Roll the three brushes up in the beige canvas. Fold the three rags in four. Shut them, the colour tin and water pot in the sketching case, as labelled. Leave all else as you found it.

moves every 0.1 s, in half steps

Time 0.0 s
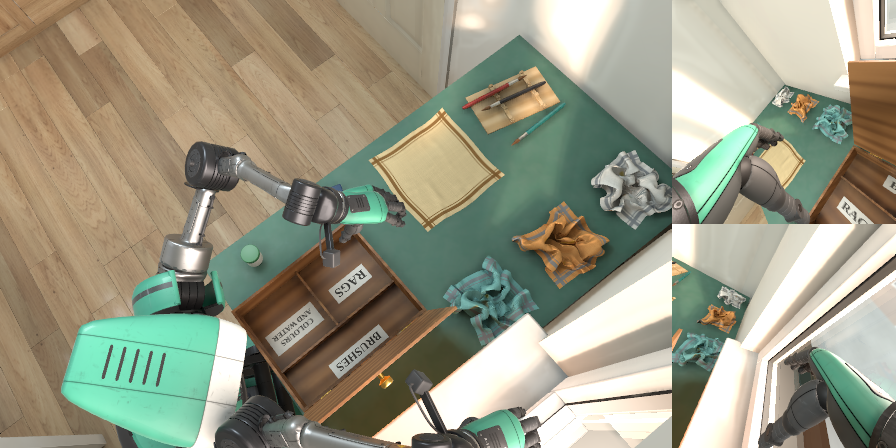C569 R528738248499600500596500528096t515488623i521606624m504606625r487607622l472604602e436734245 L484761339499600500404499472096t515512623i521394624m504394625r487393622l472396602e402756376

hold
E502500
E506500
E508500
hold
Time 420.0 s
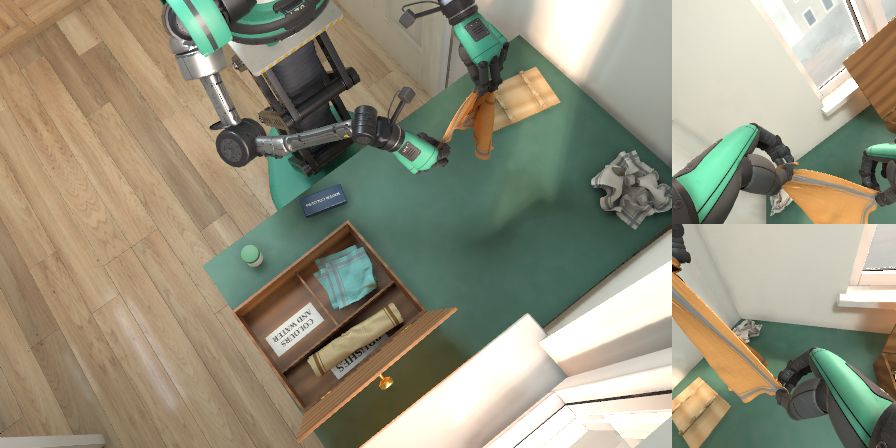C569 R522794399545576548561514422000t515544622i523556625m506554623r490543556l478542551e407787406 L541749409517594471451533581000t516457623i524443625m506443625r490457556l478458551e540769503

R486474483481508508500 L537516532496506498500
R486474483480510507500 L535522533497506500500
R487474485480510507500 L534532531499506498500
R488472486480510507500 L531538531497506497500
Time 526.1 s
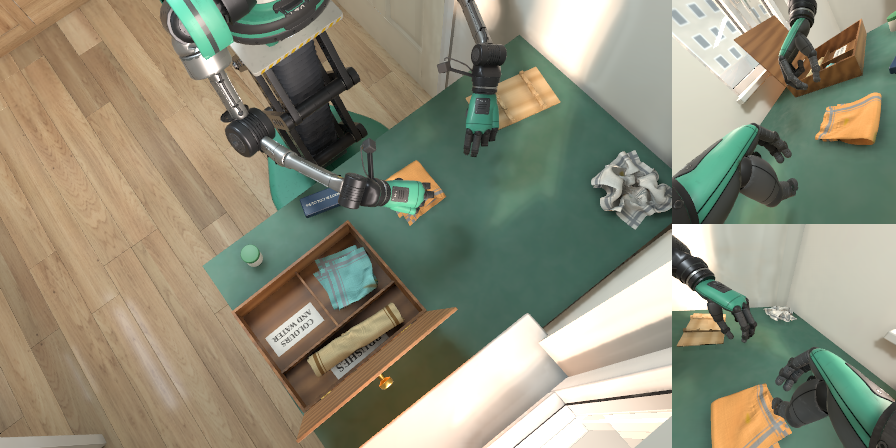C569 R507819385518590540597491477016t515531624i523563625m506562625r490540566l479539560e409796418 L543825415496597475515526595030t514476625i524431626m506431626r490460566l478461559e531785532

R545462541503490456500e496512517
R546450542503492451500e497516521
R546440542504494445500e498516525
R545430538504500439500e497516528
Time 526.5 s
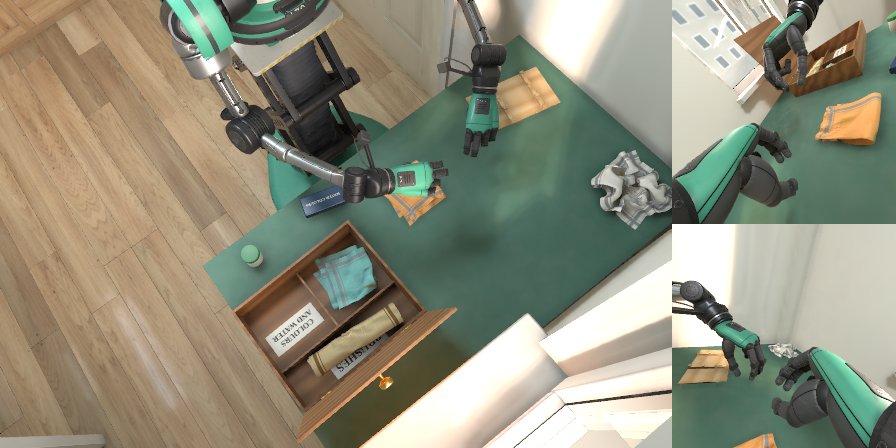C569 R519808394546577544589457483016t515531624i523563625m506562625r490540566l479539560e409798421 L543826415496597475515526595030t514476625i524431626m506431626r490460566l478461559e531786532

R540422529507506437500e496518532
R531418518510514437500e495518535
R522420505514524439500e495520538
R513422487517534442500e494518539
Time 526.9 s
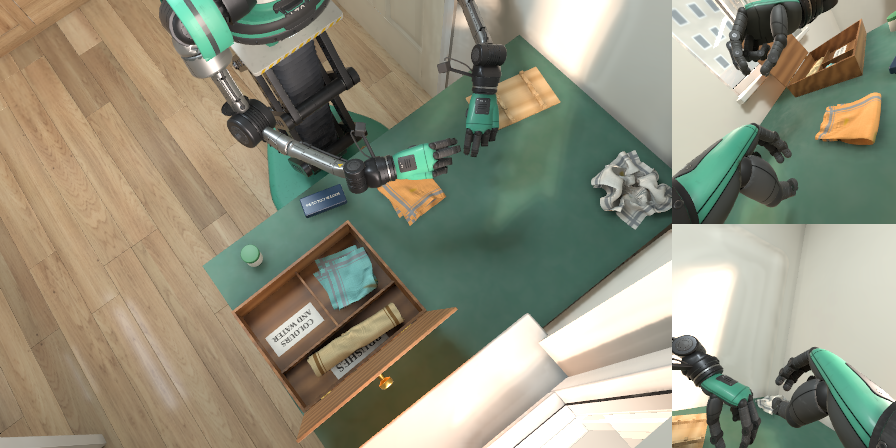C569 R527791398578547541560425473016t515531624i523563625m506562625r490540566l479539560e408802428 L543825415496597475515526595030t514476625i524431626m506431626r490460566l478461559e531785532

R503436472521542451500e493518542
R494454458528546461500e495516544
R488478448534550472500e494516546
R484506443538552484500e496516548
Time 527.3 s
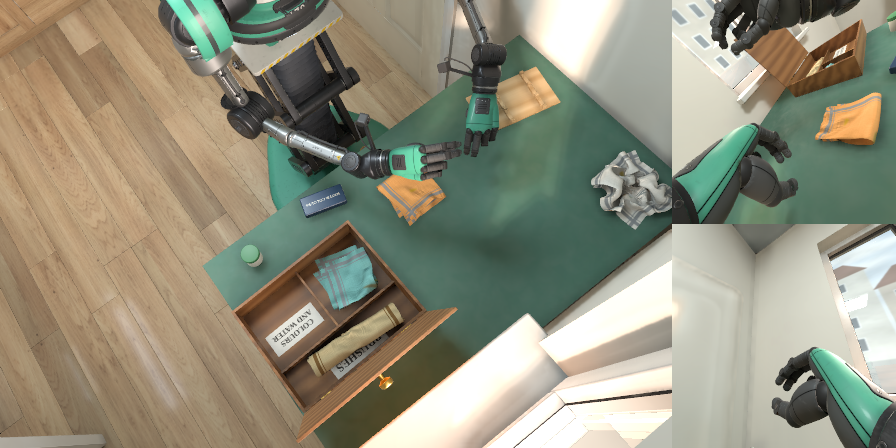C569 R527779389597517518524420445016t515531624i523563625m506562625r490540566l479539560e406805436 L543825415496597474515526595030t514476625i524431626m506431626r490460566l478461559e531785532

R483536449544550500500e494514546
R488560461545544517500
R499572483538534533500e494506524
R507570505526522546500e494502505
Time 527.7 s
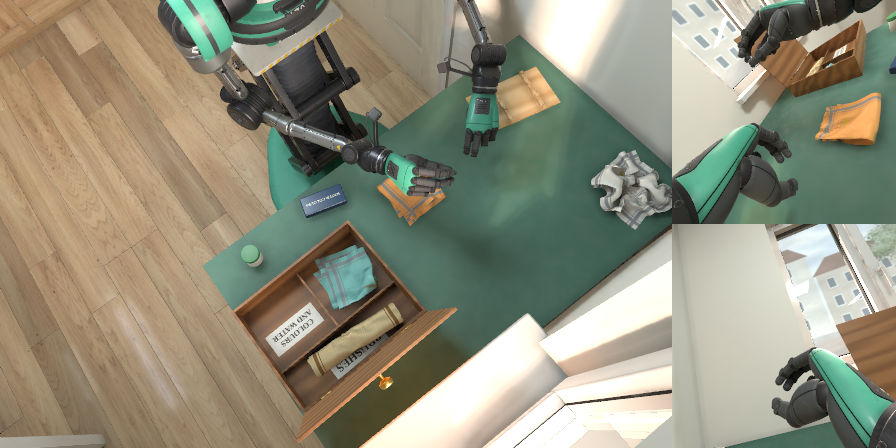C569 R525788380598521494509439422016t515531624i523563625m506562625r490540566l479539560e405807443 L543825415496597474515526595030t514476625i524431626m506431626r490460566l478461559e531785532

R508564522515512552500e493500488
R502560530508508556500e492498478
R493558535505506559500
R484558540503502560500
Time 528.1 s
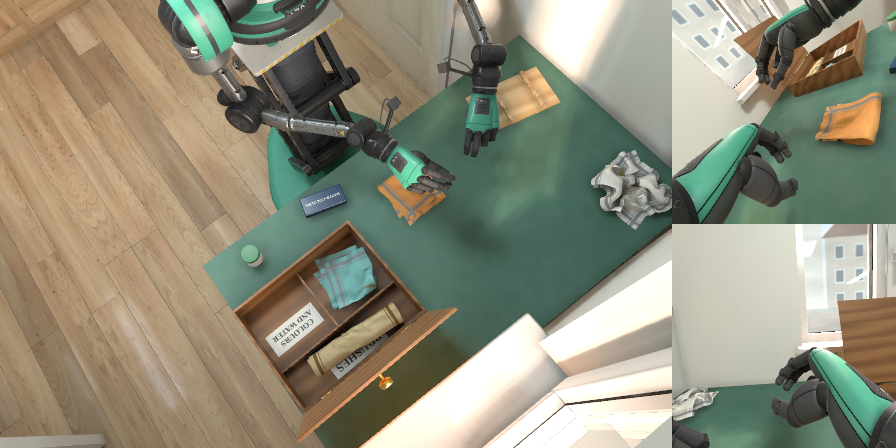C569 R525805386579560490524454414016t515531624i523563625m506562625r490540566l479539560e403807440 L543825415496597475515526595030t514476625i524431626m506431626r490460566l478461559e531785532

R475558545502498558500e493494472
R468556545501496557500e491494471
R460552546501494554500e494494474
R455548543501494551500e495494478
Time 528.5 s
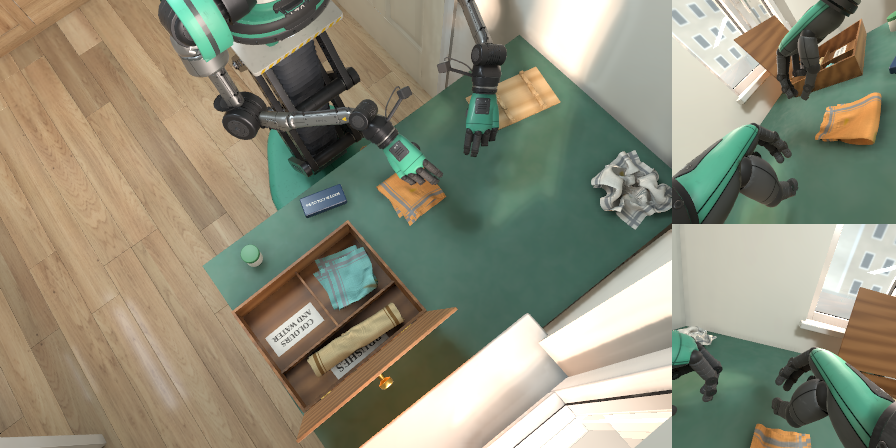C569 R517817395550586492542468415016t515531624i523563625m506562625r490540566l479539560e402806435 L543825415496597474515526595030t514476625i524431626m506431626r490460566l478461559e531785532

R452544540503492547500e495494481
R453538537503492544500e496494483
R454530533502494540500e497494484
R458524527500494534500e498496486
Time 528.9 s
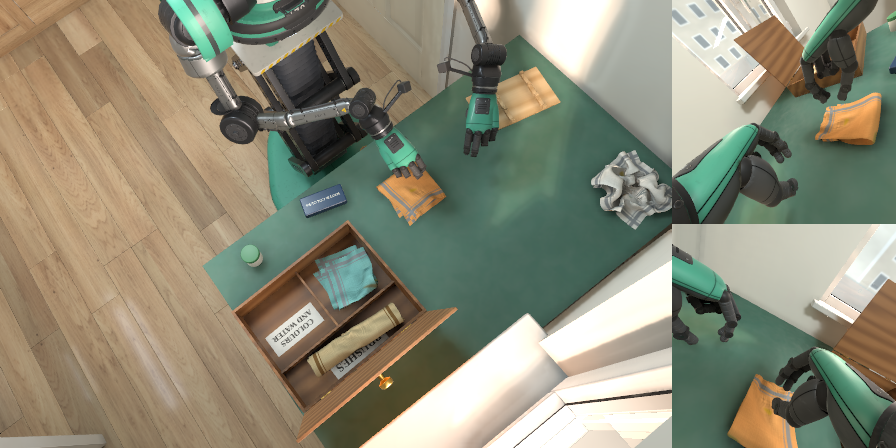C569 R506826403521598495553484417016t515531624i523563625m506562625r490540566l479539560e400805432 L543825415496597474515526595030t514476625i524431626m506431626r490460566l478461559e531785532

R464518522500494528500e498498488
R471514519501496523500e499498493
R477510514501498517500e501496494
R486506509501498510500
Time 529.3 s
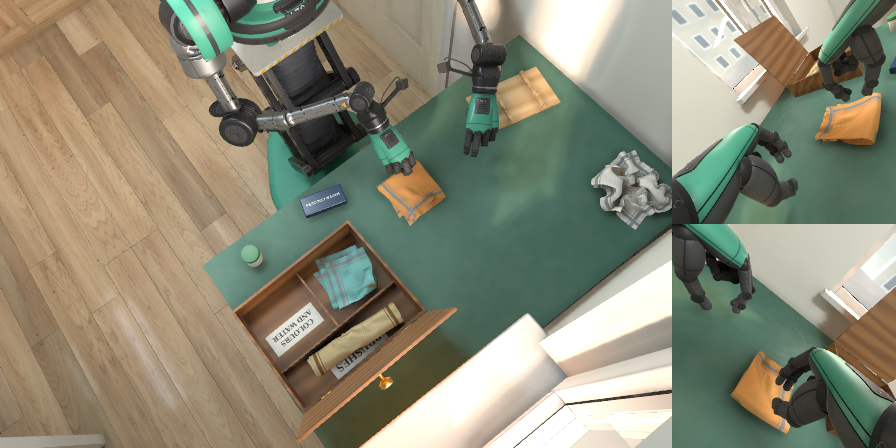C569 R499829407505600496558493419016t515531624i523563625m506562625r490540566l479539560e400805430 L543825415496597474515526595030t514476625i524431626m506431626r490460566l478461559e531785532

hold
hold
hold
R500508500501500502500t500497500i500503500m500503500
R500516500503500503500m500504500e498496488
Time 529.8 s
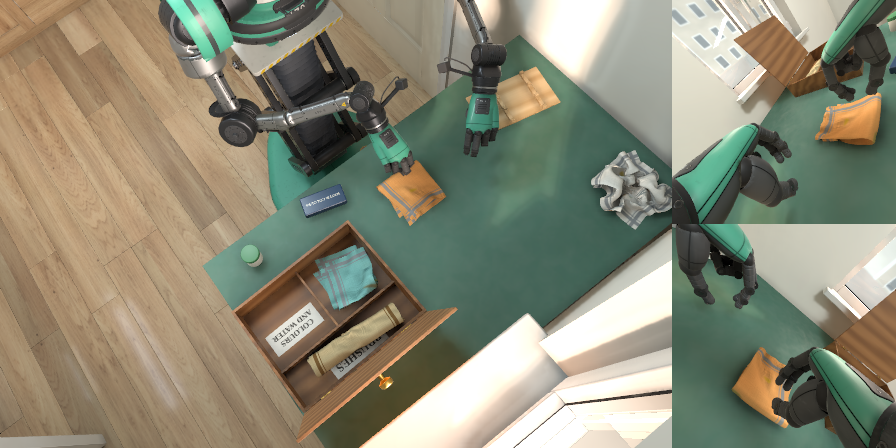C569 R499829408503600496559495419016t515531624i523563625m506562625r490540566l479539560e400804430 L543825415496597475515526595030t514476625i524431626m506431626r490460566l478461559e531785532

R500520500t500495500i500505500m500505500e498496488
R500520497504500502500t500497500i500503500m500503500
R500520500t500495500i500504500m500504500
R500520500504500502500t500497500
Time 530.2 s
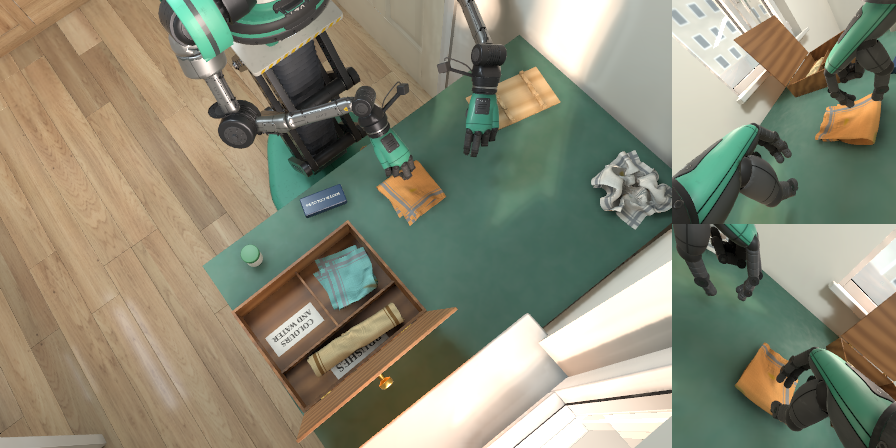C569 R499834408501600498559498419027t515526624i523568625m506568625r490540566l479539560e400804429 L543825415496597475515526595030t514476625i524431626m506431626r490460566l478461559e531785532

R500520500503500503500t500495500i500504500m500505500
R500520500m500503500
R500526500501500502500
R500530500
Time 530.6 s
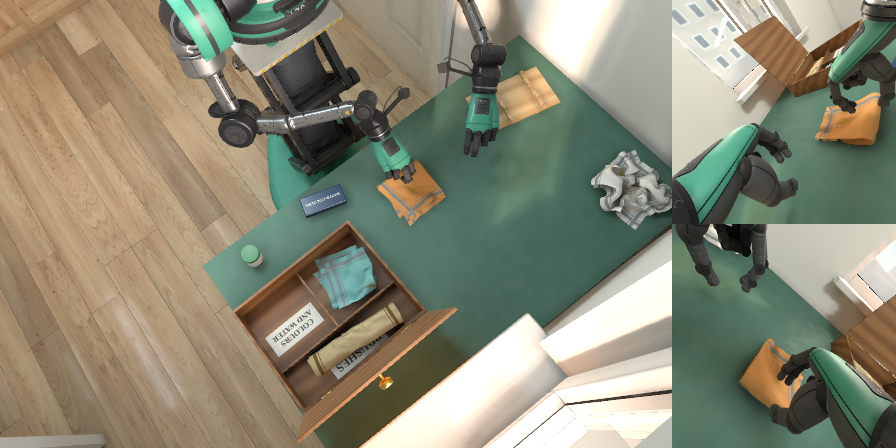C569 R499839408500600500559500419035t515522624i523572625m506572625r490540566l479539560e400804429 L543825415496597474515526595030t514476625i524431626m506431626r490460566l478461559e531785532

R500532500
R501532502
R500528500
R500522500
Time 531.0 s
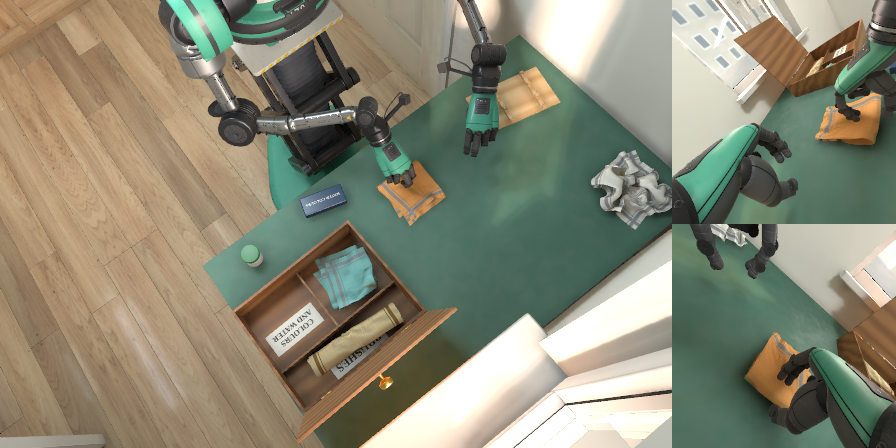C569 R499845408500600500559500419035t515521624i523572625m506572625r490540566l479539560e399805430 L543825415496597475515526595030t514476625i524431626m506431626r490460566l478461559e531785532

hold
hold
R500498500
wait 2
R500502500
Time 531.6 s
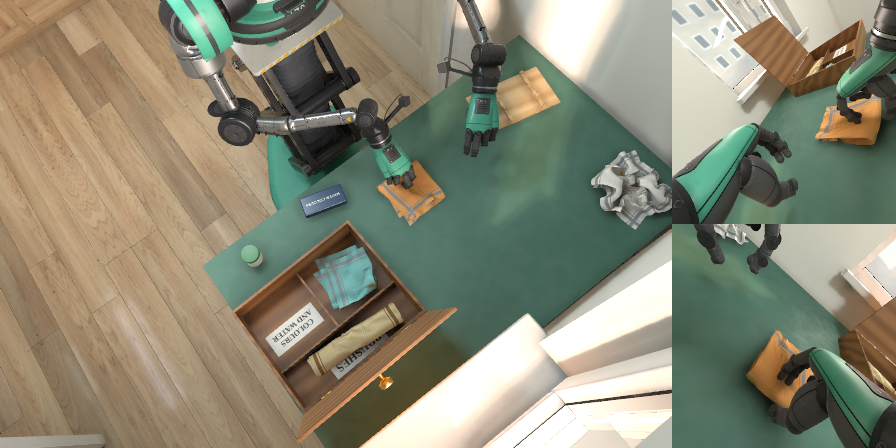C569 R499847408500600500559500419035t515521624i523572625m506572625r490540566l479539560e399805431 L543825415496597474515526595030t514476625i524431626m506431626r490460566l478461559e531785532

R500504500
R500504500
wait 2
Rt500503500i500498500m500498500
Rt501504500i500499500m500499500
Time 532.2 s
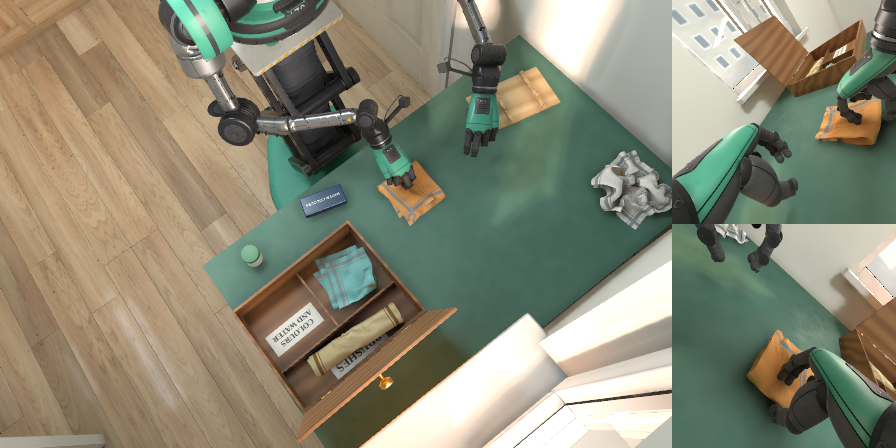C569 R499848408500600500559500419035t515521624i523572625m506572625r490540566l479539560e399805431 L543825415496597474515526595030t514476625i524431626m506431626r490460566l478461559e531785532

Rt501509499i500496500m500496499r500500498l500500498
Rt500501500i500499500m500499500r500501500l500499500
Rt500505499i500497499m500497499r500500499l500500499
Rt500509498i500495499m500495499r500500497l500500498
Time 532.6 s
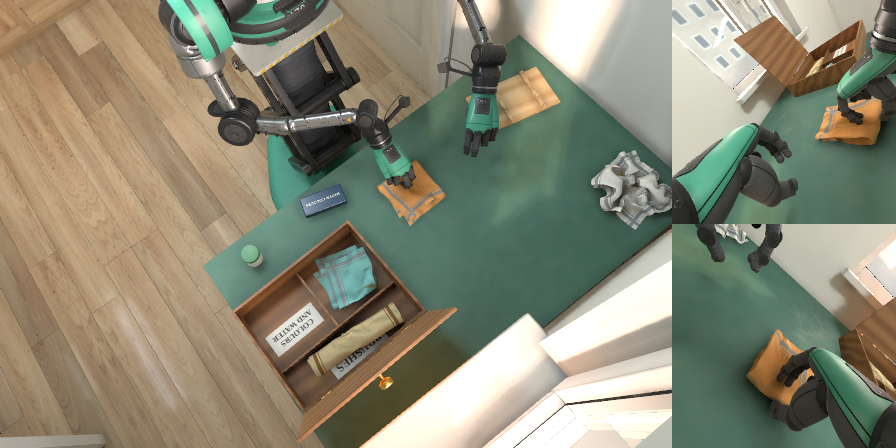C569 R499848408500600500559500419027t515527624i523569625m506569625r490540565l479539559e399805431 L543825415496597474515526595030t514476625i524431626m506431626r490460566l478461559e531785532

Rt501511498i500494499m500494499r500500497l501500497
Rt501512497i499494499m500494499r500500497l501500497
Rt501509498i499494499m500494499r500500497l501501498
Rt500507498i499495499m500495499l500500498
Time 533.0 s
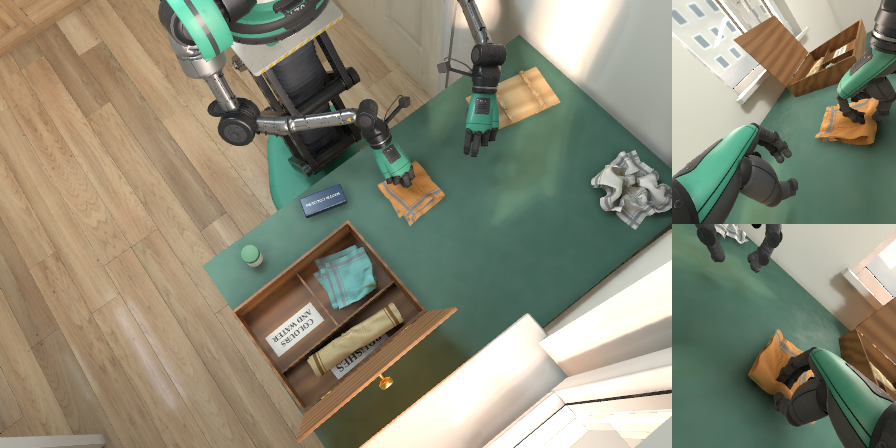C569 R499848408500600500559500419007t516540621i523562624m506562623r490540562l479539555e399805431 L543825415496597474515526595030t514476625i524431626m506431626r490460566l478461559e531785532

Rt500505498i500495499m500496499r500500497l500500498
Rt500505498m500496499r500500497l500500498
Rt500505499i500496500l500501498
Rr500501498l500501498
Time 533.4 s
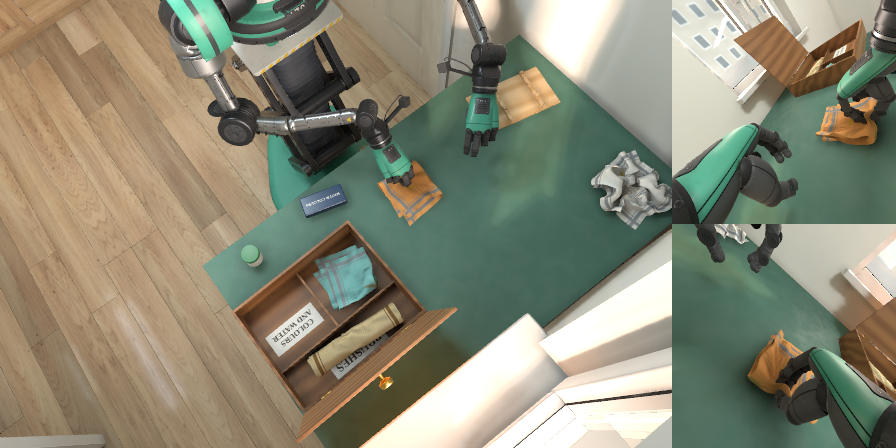C569 R499848408500600500559500419002t516542621i523558624m506558623r490540558l479540553e399805431 L543825415496597474515526595030t514476625i524431626m506431626r490460566l478461559e531785532

Rt500506498i500496499m500497499
Rt500507498i500495499m500496499r500501499l500501499
Rr499501499
Rl500501499
Rt500509497i499495499m499496499r499501499
Rr500501499
Rm499495499r500502499
Rt500510497i499495498
hold
Ri499494498m500495498
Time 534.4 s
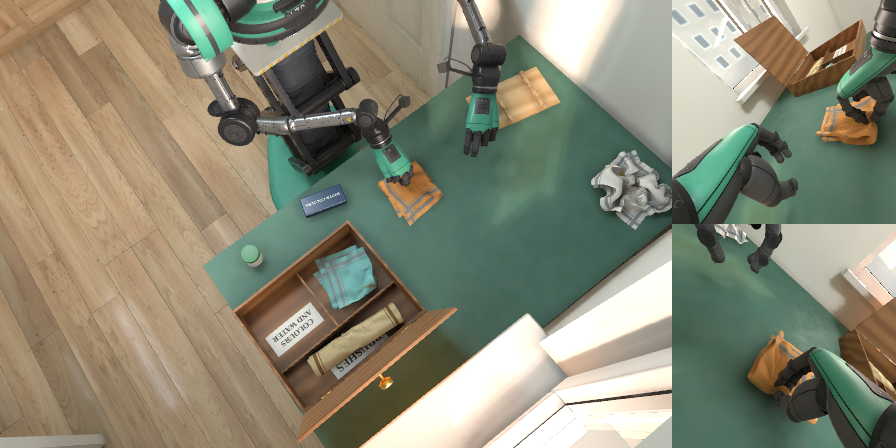C569 R499848408500600500559500419000t517541623i523557625m506556624r490543556l478542551e399805431 L543825415496597474515526595030t514476625i524431626m506431626r490460566l478461559e531785532

Rt500511496
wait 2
R500500500
R500498500
hold
R500496500
R502488499
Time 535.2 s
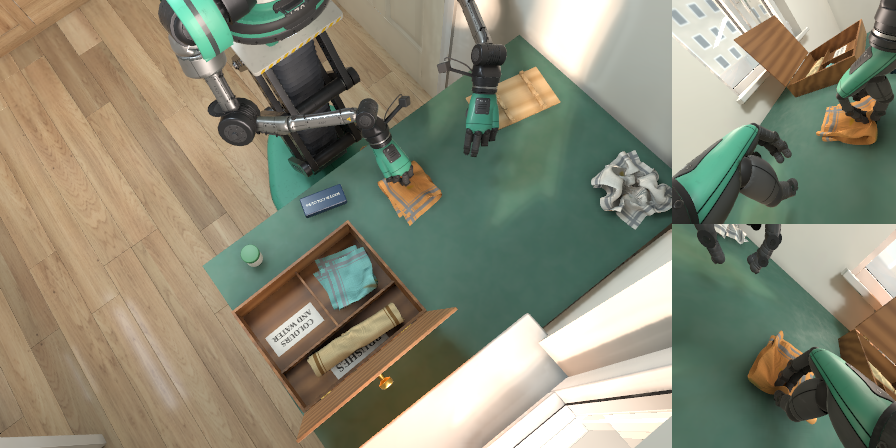C569 R499847408499600500559500419000t517541623i523557625m506556624r490543556l478542551e399805431 L543825415496597474515526595030t514476625i524431626m506431626r490460566l478461559e531785532

R502478496
R502472496i499493498
R502472496
R506466492499500498500m500494498
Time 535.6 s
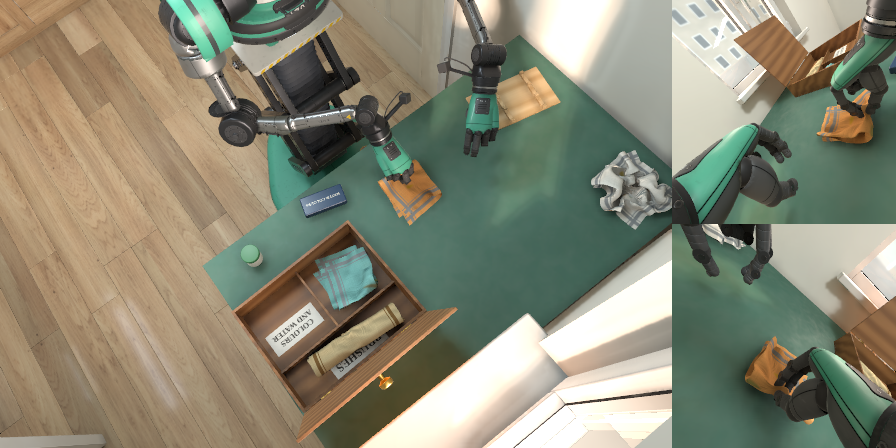C569 R499842407500600500559500419000t516541623i523556625m506556624r490543556l478542551e400805430 L543825415496597474515526595030t514476625i524431626m506431626r490460566l478461559e531785532

R511458488497500497500e510492484
R511452485495500497500t500512496
R510450484495500497500
R508452485496500498500e509486474
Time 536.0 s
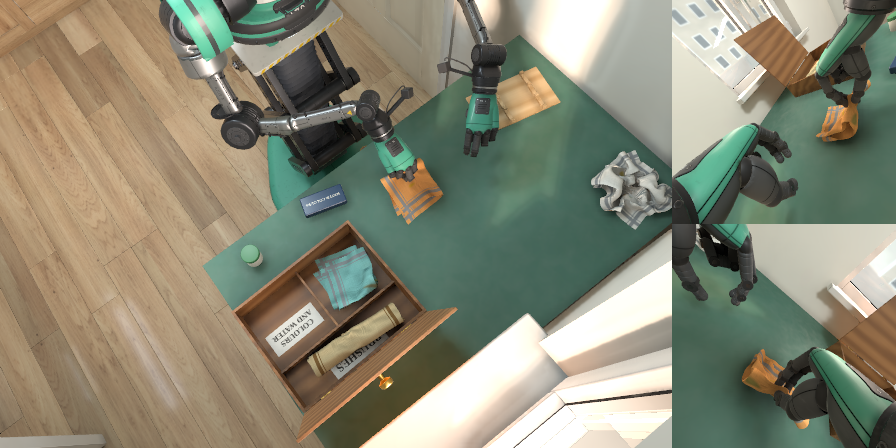C569 R502832404502600497559496419000t517541623i523557625m506556624r490543556l478542551e402803427 L543825415496597475515526595030t514476625i524431626m506431626r490460566l478461559e531785532

R508452485496500498500i499492497m500493497e508480462
R507452484495500497500t500513495e509482467
R507452484496500495500e509486480
R504452486497500497500
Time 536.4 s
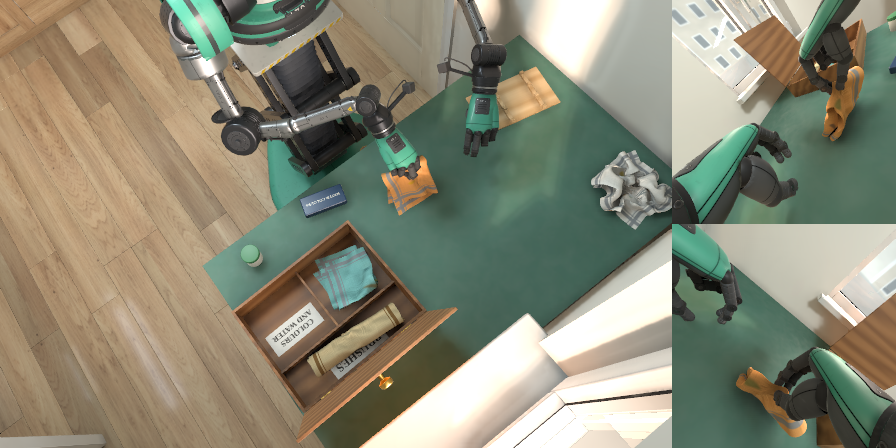C569 R503824401504600494558493419000t517541623i523557625m507556625r490543556l478542551e404800421 L543825415496597475515526595030t514476625i524431626m506431626r490460566l478461559e531785532

R503448487495500497500
R502450490495500497500
R501450489495500497500e505482475
R498450491e503476463
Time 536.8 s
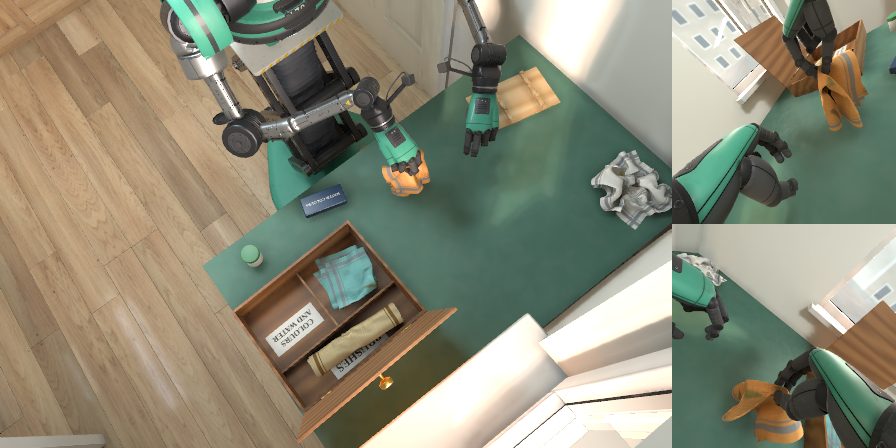C569 R504812398507599490558488420000t517541623i523557625m507556625r490543556l478542551e406797418 L543825415496597474515526595030t514476625i524431626m506431626r490460566l478461559e531785532

R494454492496500498500e502478467
R497470497
R499486498
hold
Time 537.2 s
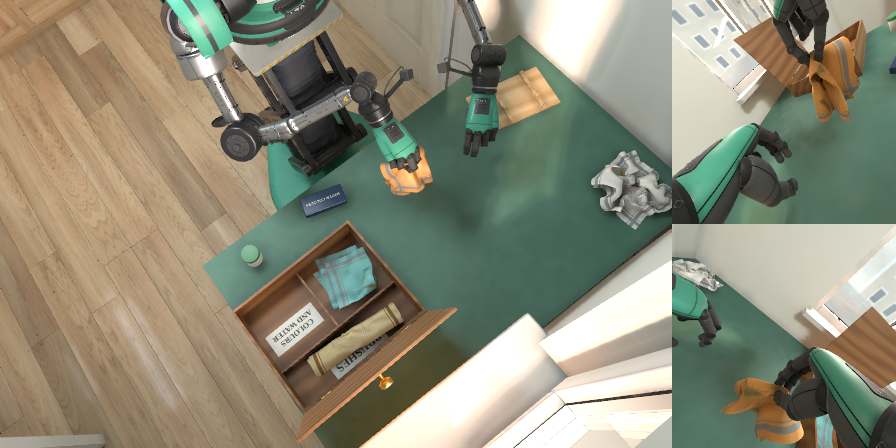C569 R503807397507599489558487420000t517541623i523557625m507556625r490543556l478542551e406794414 L543825415496597474515526595030t514476625i524431626m506431626r490460566l478461559e531785532

hold
hold
R479500500499500498500
R457500499
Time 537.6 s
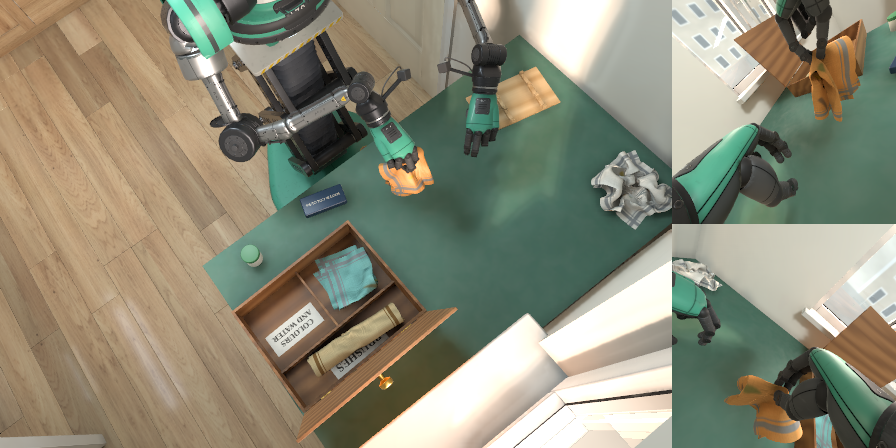C569 R501807397508599488558486420000t517541623i523557625m507556625r490543556l478542551e405794414 L543826415496597474515526595030t514476625i524431626m506431626r490460566l478461559e531785532

R446500498499500498500
R448500497499500498500
R449500495499500498500
R448500494499500498500
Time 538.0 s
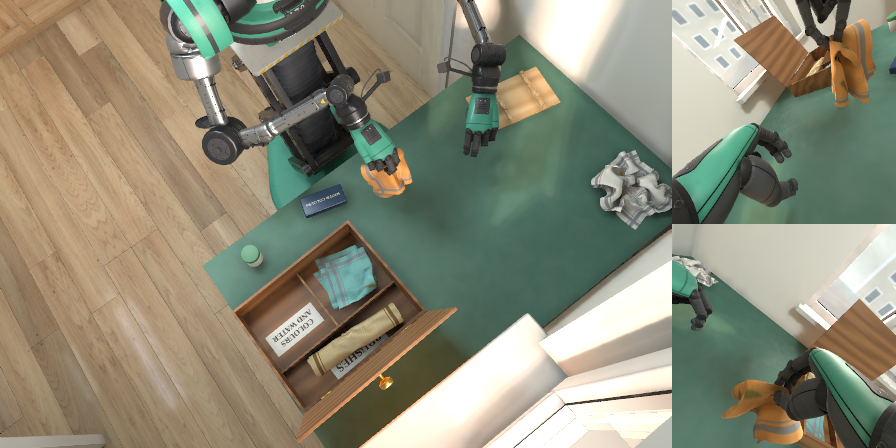C569 R490807396509599487558484420000t517541623i523557625m507556625r490543556l478542551e394796413 L543825415496597474515526595030t514476625i524431626m506431626r490460566l478461559e531785532

R450500493497500500500
R451500491
R451500489
R452502486
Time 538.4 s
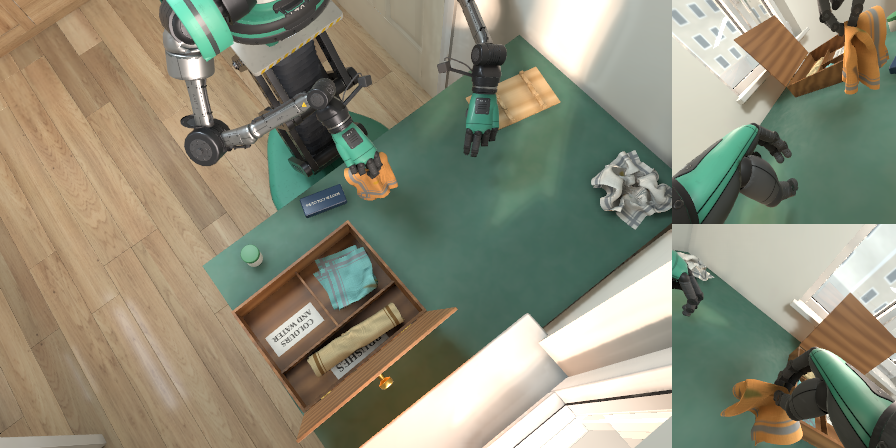C569 R480807394510599486558483420000t517541623i523557625m507556625r490543556l478542551e383796413 L543825415496597474515526595030t514476625i524431626m506431626r490460566l478461559e531785532

R452502483500500500500e444488492
R453502482
R454502479
R454502479
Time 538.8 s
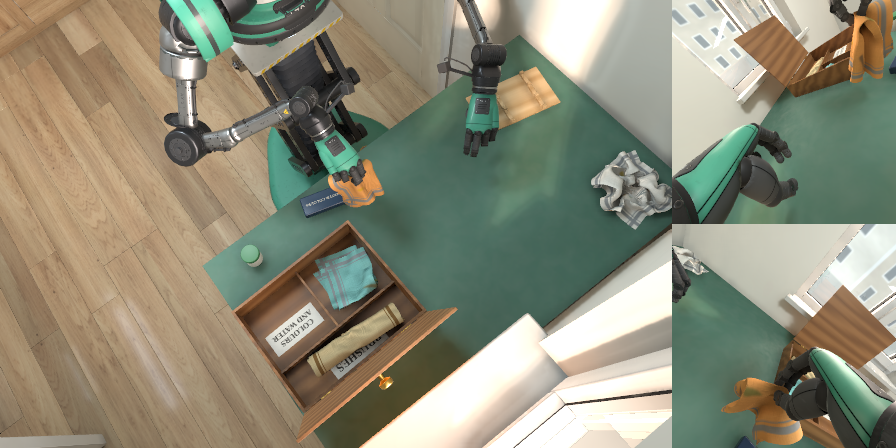C569 R471807391510599486558483420000t517541623i523557625m507556625r490543556l478542551e372794412 L543825415496597474515526595030t514476625i524431626m506431626r490460566l478461559e531785532

R455502478
R454502476
R454502476
R454504476
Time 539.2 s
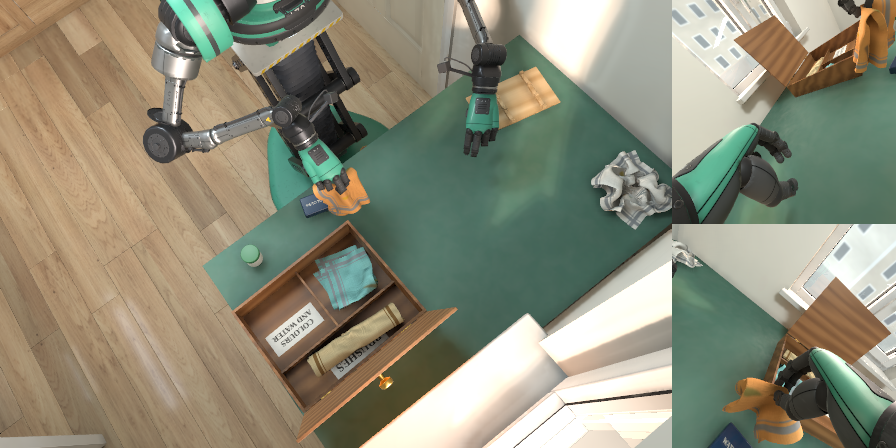C569 R462808386510599486558483420000t517541623i523557625m507556625r490543556l478542551e361789412 L543825415496597474515526595030t514476625i524431626m506431626r490460566l478461559e531785532

R454504476
R451502476501498502500
R453502474503498503500e445454496
R456504472
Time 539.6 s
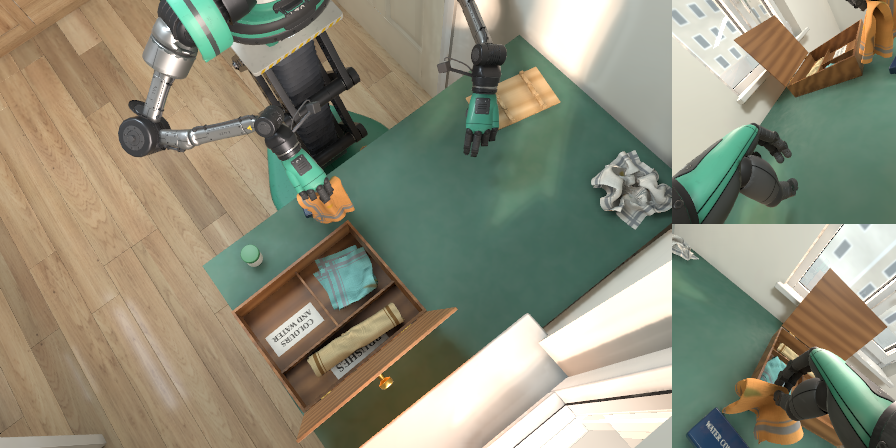C569 R451809380509599488559485421000t517541623i523557625m507556625r490543556l478542551e349782412 L543825415496597474515526595030t514476625i524431626m506431626r490460566l478461559e531785532

R462506470503498503500
R465506467
R469506460504498502500
R474508454505498503500
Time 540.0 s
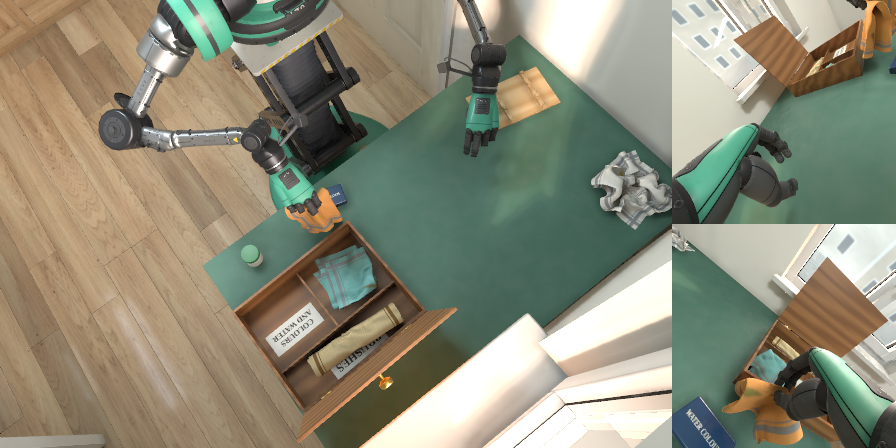C569 R444810373508599490560487421000t517541623i523557625m507556625r490543556l478542551e341773412 L543825415496597474515526595030t514476625i524431626m506431626r490460566l478461559e531785532

R485510450507498505500
R497510450507498505500
R510512453507498505500
R520512455505500506500
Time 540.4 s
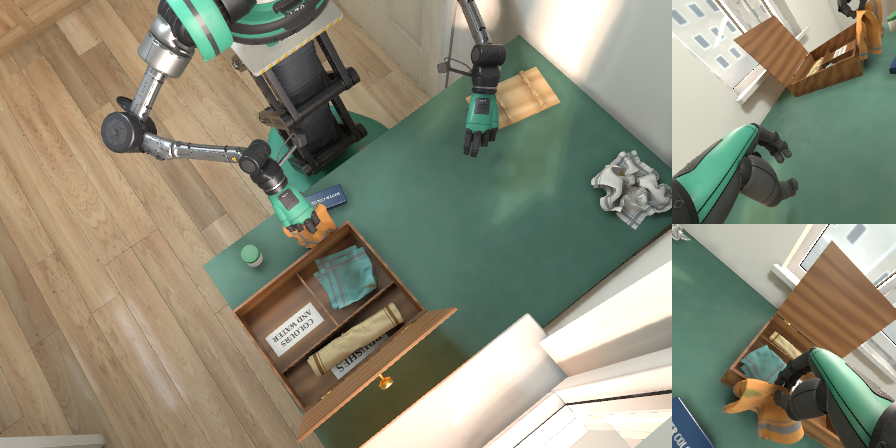C569 R444813363504600495562493422000t517541623i523557625m507556625r490543556l478542551e344773409 L543825415496597475515526595030t514476625i524431626m506431626r490460566l478461559e531785532

R528510458505500506500
R535508461505500503500
R534508459505500503500
R532510460
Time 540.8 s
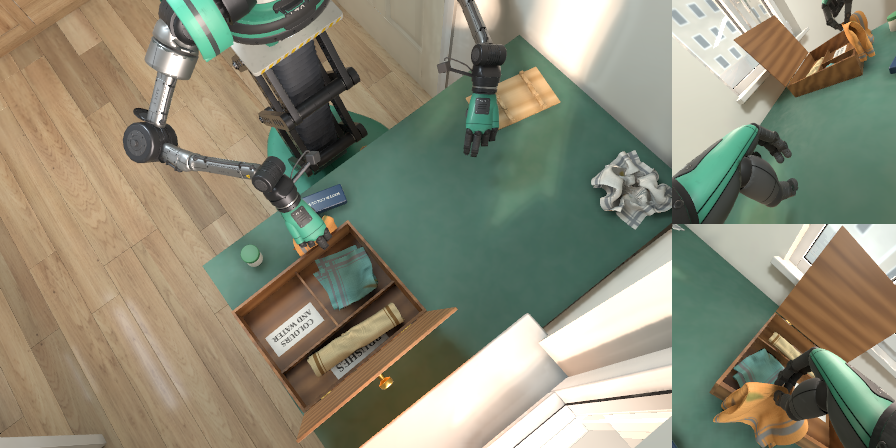C569 R449814356501600499562498421000t517541623i523557625m507556625r490543556l478542551e354779405 L543825415496597475515526595030t514476625i524431626m506431626r490460566l478461559e531785532

R529516463503500503500
R526524465
R521532469
R518538475
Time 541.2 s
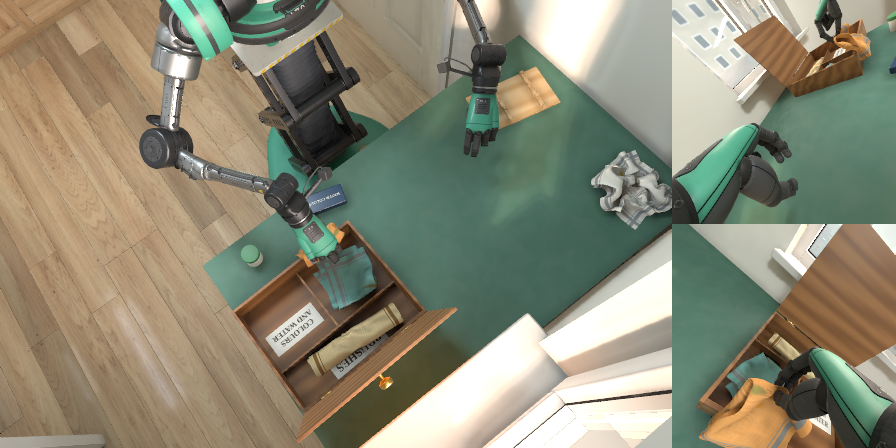C569 R455820348500600500562501421000t517541623i523557625m507556625r490543556l478542551e363782403 L543825415496597475515526595030t514476625i524431626m506431626r490460566l478461559e531785532

R515542480
R513542484
R508528491
hold
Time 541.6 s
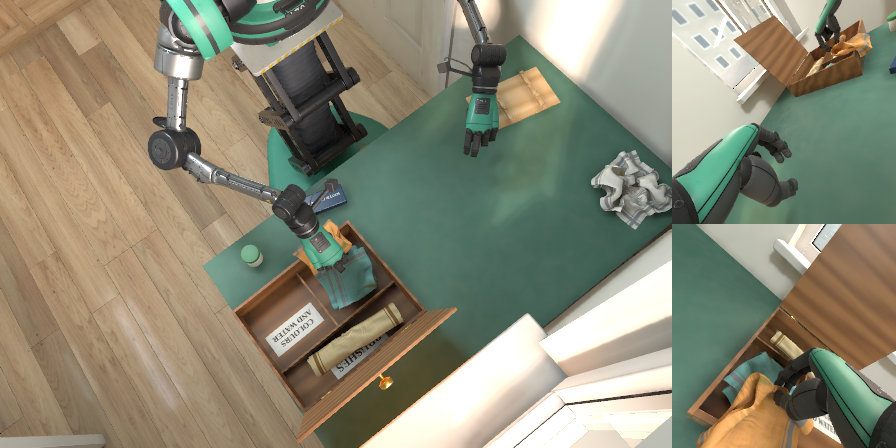C569 R457827345500600500562500421000t517541623i523557625m507556625r490543556l478542551e367784404 L543825415496597475515526595030t514476625i524431626m506431626r490460566l478461559e531785532

hold
hold
hold
R500502500
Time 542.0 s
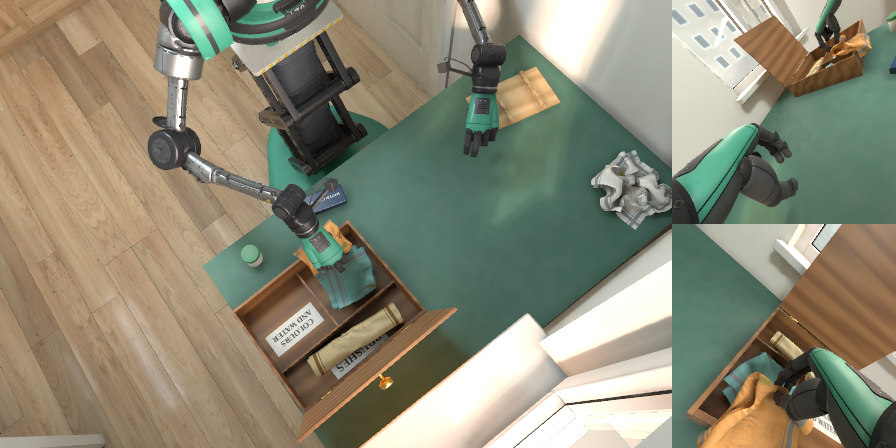C569 R457827345500600500562500421000t517541623i523557625m507556625r490543556l478542551e367784404 L543825415496597474515526595030t514476625i524431626m506431626r490460566l478461559e531785532

R503512497
R508522494
R509528492
R511528491
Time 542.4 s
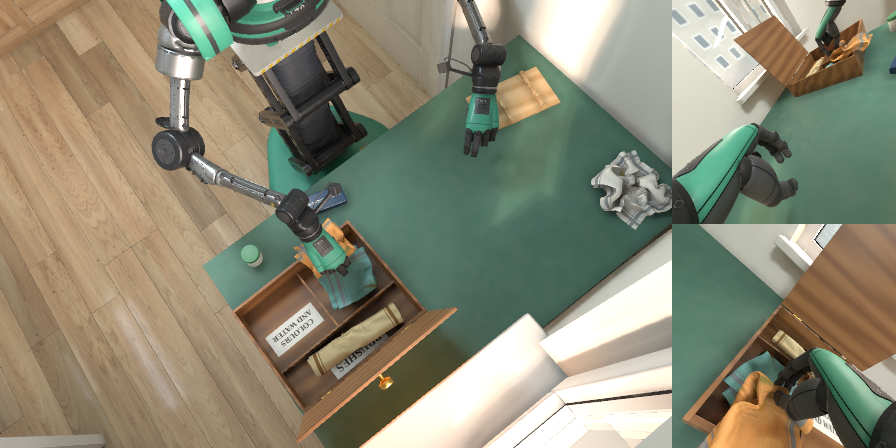C569 R458832344500600500562500421000t517541623i523557625m507556625r490543556l478542551e369785404 L543825415496597475515526595030t514476625i524431626m506431626r490460566l478461559e531785532

R511530491
R512528490500500500500
R513526487
R516522484
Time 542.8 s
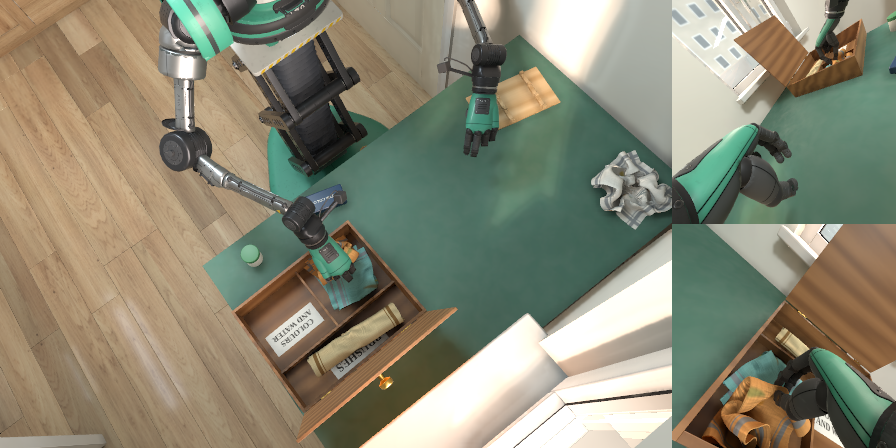C569 R461837342500600500562500421000t517541623i523557625m507556625r490543556l478542551e373787404 L543825415496597475515526595030t514476625i524431626m506431626r490460566l478461559e531785532

R516520482
R516518482
R518514477
R516510476501500502500
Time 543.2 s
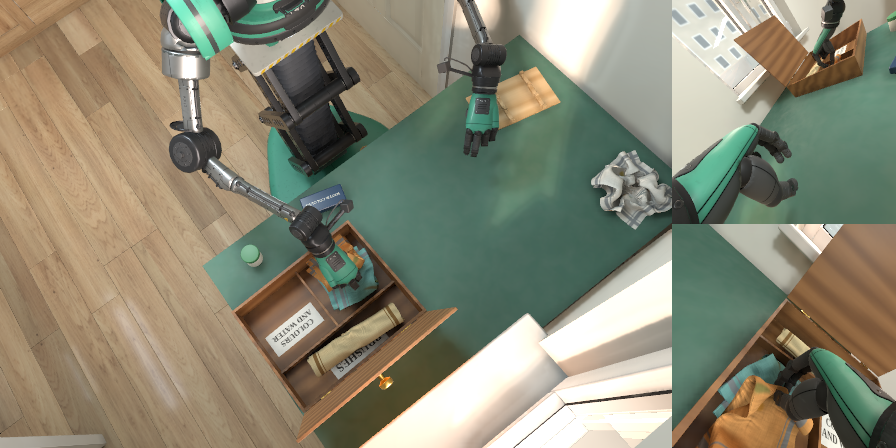C569 R465842337500600501562501421000t517541623i523557625m507556625r490543556l478542551e379787403 L543825415496597475515526595030t514476625i524431626m506431626r490460566l478461559e531785532

R517506473503500503500
R519506473503500503500
R521504475504500502500
R519502476505500503500
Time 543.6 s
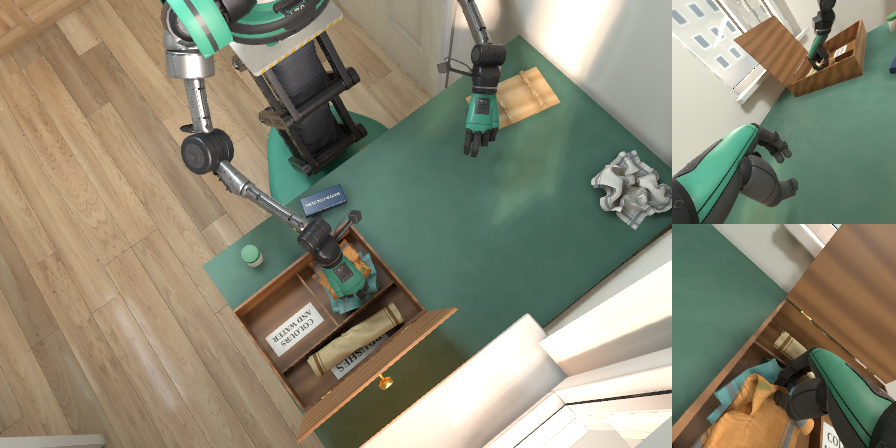C569 R468843332498600504562504422000t517541623i523556625m507556625r490543556l478542551e387786401 L543825415496597475515526595030t514476625i524431626m506431626r490460566l478461559e531785532

R511500485
R505500493
hold
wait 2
Rt500511496i499493498m499495498r500500501l500500501
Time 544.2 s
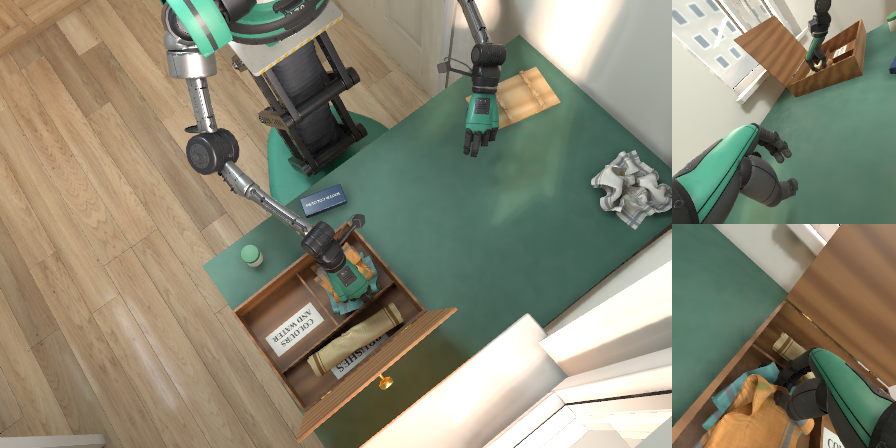C569 R469843330497600505562506422000t517541623i523556625m507556625r490543556l478542551e391784400 L543825415496597475515526595030t514476625i524431626m506431626r490460566l478461559e531785532

Rt499502499i500499499m499500499r500499502l500500503
Rt498492501i500506500m500506500r500499505l501498506
Rt498488501i500508500m500509500r500498505l501498507
Rt499487501i500508501
